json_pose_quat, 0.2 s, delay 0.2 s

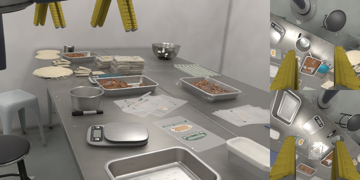R 429 -124 1151, 0 0 -100, -12 99 0, 110. L 448 286 1117, 0 -2 -100, -13 99 -2, 107. Camera -180 -767 1243, 71 63 -31, 67 -74 5
{"right": {"position": [0.429, -0.124, 1.151], "rotation": [0.000, 0.062, -0.998, -0.001], "gripper": 0.110}, "left": {"position": [0.448, 0.286, 1.117], "rotation": [0.001, -0.066, 0.998, -0.009], "gripper": 0.107}}

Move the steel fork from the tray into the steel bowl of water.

{"left": {"position": [0.500, 0.287, 1.066], "rotation": [0.024, -0.105, 0.987, -0.119], "gripper": 0.057}}
